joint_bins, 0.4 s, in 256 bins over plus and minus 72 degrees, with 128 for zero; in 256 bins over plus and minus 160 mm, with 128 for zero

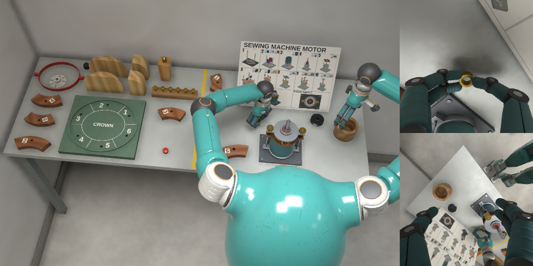R joints 106 75 -65 113 110 -100 -78, 413 -215 307, 0 0 -100, -78 62 0, 107, tips 0 -62 146, 12 62 147, -12 62 147. L joints 89 38 -82 76 -95 75 13, 539 93 20, 0 0 -100, 71 -70 0, 16, tips 0 18 129, 12 -15 131, -12 -14 131. Torso joints 459. Base. Camera -562 209 1668, 52 7 -85, 12 -99 -1

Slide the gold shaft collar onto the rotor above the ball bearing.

128 128 128 128 128 128 128 163 128 134 128 128 117 128 128 116 128 135 133 131 134 133 136 129 2 128 128 128 128 129 127 128 128 128 128 128 128 128
